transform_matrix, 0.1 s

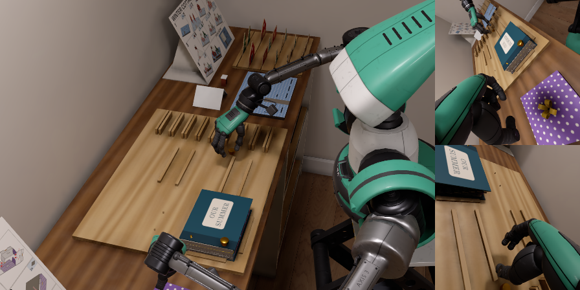R 401 -326 881, 1 -1 -100, 84 54 0, 34, tips 15 22 125, 23 72 126, 7 71 126, -10 41 66, -22 39 59. L 518 225 940, 29 -5 -95, 20 98 1, 18, tips 17 -23 107, 17 -70 108, 6 -44 74, -10 -40 66, -21 -39 59. Base. Camera 349 1049 1923, 5 -80 -60, -100 -7 0
right matrix: -0.545 0.839 0.007 0.401 0.839 0.545 -0.007 -0.326 -0.009 0.002 -1.000 0.881; gripper: 0.034; thumb: 0.015 0.022 0.125; index: 0.023 0.072 0.126; middle: 0.007 0.071 0.126; ring: -0.010 0.041 0.066; little: -0.022 0.039 0.059
left matrix: -0.934 0.203 0.294 0.518 0.195 0.979 -0.055 0.225 -0.299 0.007 -0.954 0.940; gripper: 0.018; thumb: 0.017 -0.023 0.107; index: 0.017 -0.070 0.108; middle: 0.006 -0.044 0.074; ring: -0.010 -0.040 0.066; little: -0.021 -0.039 0.059
base: 0.000 0.000 0.000

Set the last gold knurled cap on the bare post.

right matrix: -0.407 0.913 0.006 0.402 0.913 0.407 -0.007 -0.364 -0.009 0.002 -1.000 0.877; little: -0.021 0.039 0.058
left matrix: -0.934 0.203 0.294 0.517 0.196 0.979 -0.054 0.225 -0.299 0.007 -0.954 0.940; thumb: 0.017 -0.024 0.107; middle: 0.006 -0.043 0.074; ring: -0.010 -0.041 0.065; little: -0.022 -0.039 0.059
